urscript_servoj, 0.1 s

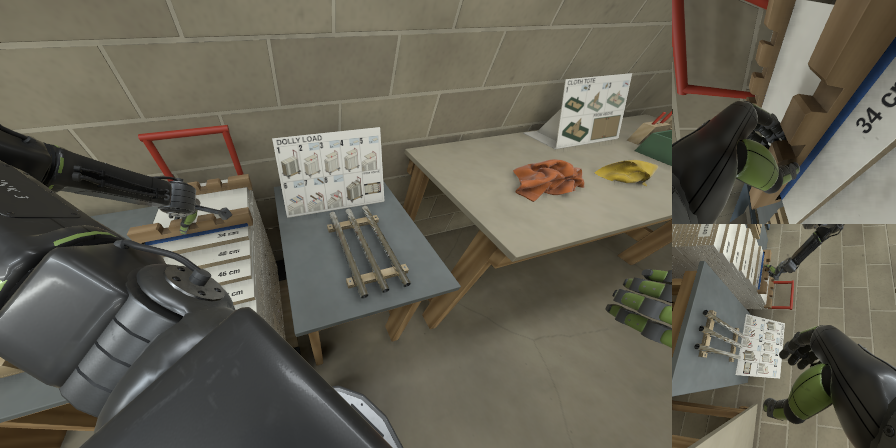R joints 95 82 -78 127 139 -46 -96, 382 -163 385, 64 45 -63, -45 88 17, 57, tips 15 11 124, 21 83 125, 3 82 126, -12 82 122, -28 84 110. L joints 30 118 -79 110 36 -48 78, 163 703 142, -40 33 -85, -65 -76 1, 24, tips 15 -27 124, 21 -66 126, 4 -65 125, -13 -64 122, -28 -61 110. Torso joints 364. Base. Head 39 46. Camera 82 52 634, 54 44 -72, 63 -78 0
servoj([1.6549, 1.4316, -1.3589, 2.2093, 2.4224, -0.8062, -1.6839]) # right
rq_move(104) # right
set_thumb([0.015, 0.011, 0.124]) # right
set_index([0.021, 0.083, 0.125]) # right
set_middle([0.003, 0.082, 0.126]) # right
set_ring([-0.012, 0.082, 0.122]) # right
set_little([-0.028, 0.084, 0.110]) # right
servoj([0.5201, 2.0603, -1.3865, 1.9211, 0.6267, -0.8440, 1.3666]) # left
rq_move(191) # left
set_thumb([0.015, -0.027, 0.124]) # left
set_index([0.021, -0.066, 0.126]) # left
set_middle([0.004, -0.065, 0.125]) # left
set_ring([-0.013, -0.064, 0.122]) # left
set_little([-0.028, -0.061, 0.110]) # left
set_torso([0.364])
set_base([0.000, 0.000, 0.0000])
set_head([0.6797, 0.7986])

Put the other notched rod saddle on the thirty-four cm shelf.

set_thumb([0.016, 0.010, 0.124]) # right
set_ring([-0.012, 0.083, 0.122]) # right
set_little([-0.027, 0.084, 0.110]) # right
servoj([0.5219, 2.0359, -1.4019, 1.9101, 0.6023, -0.8502, 1.3885]) # left
rq_move(230) # left
set_thumb([0.015, -0.058, 0.111]) # left
set_index([0.020, -0.047, 0.119]) # left
set_middle([0.005, -0.056, 0.122]) # left
set_ring([-0.013, -0.059, 0.120]) # left
set_base([0.000, 0.000, -0.0003])
